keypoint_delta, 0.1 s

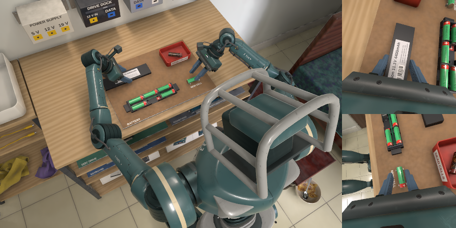R 156 893 660, -50 82 -27, -47 0 88, 32. L -149 924 666, 50 82 27, 47 0 -88, 56. Base. Camera 1751, 5 89 46, 100 -6 0

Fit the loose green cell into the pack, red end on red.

R500502501500501500501501500 L500500500494500510505500490 B500500500
